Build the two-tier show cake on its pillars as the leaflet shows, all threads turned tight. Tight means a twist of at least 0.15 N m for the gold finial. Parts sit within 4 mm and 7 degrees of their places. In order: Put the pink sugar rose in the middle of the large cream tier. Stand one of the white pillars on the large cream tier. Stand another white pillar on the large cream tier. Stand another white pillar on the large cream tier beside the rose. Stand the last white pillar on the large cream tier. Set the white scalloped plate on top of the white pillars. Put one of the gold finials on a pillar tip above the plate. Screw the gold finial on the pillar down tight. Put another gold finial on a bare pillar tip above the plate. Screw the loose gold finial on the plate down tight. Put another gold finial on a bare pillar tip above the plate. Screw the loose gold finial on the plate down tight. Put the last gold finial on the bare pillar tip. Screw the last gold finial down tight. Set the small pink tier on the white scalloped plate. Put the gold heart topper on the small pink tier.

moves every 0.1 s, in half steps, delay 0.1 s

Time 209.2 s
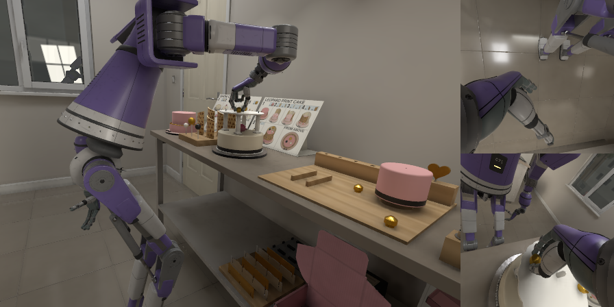C514 R512515524500600500404500528016t515532624i524564625m506563625r490540564e538461448 L351635482478540411476409466096t515512623i521394624m504394625r487393622e356522505

R499500497500600500500i498489497e506462426
R498500499500592500500t502520493i498489497m500489496r500500497e499442445
R500500500502584501500t503522492r500501497
R500500500502574501500t504520493i498491497m499490496e488434485
R500500500500568500500t504518494i498492497m499492496r500501497e491452492
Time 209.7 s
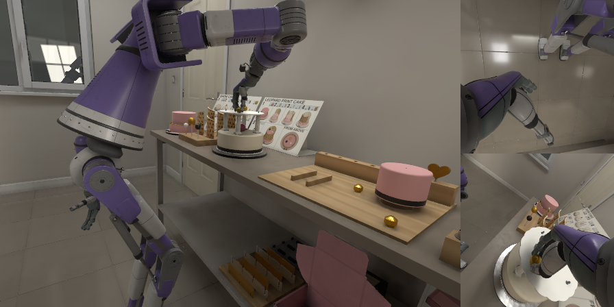C514 R512515523501600500454501589016t514531624i524562625m506562625r490541559e538449433 L351635482478540411476409465096t515512623i521394624m504394625r487393622e356522505

R498500499499568502500t503516495i499492498m500492497r500501498e499496494
R498502499499574502500t503515495i499493498m500493497r500501498e508546498
R500500500500586500500t503517495i499492498m500492497r500501499e511574512
R502500501501598498500t504516495r500501499
R501500503501606498500t504517494i498491497
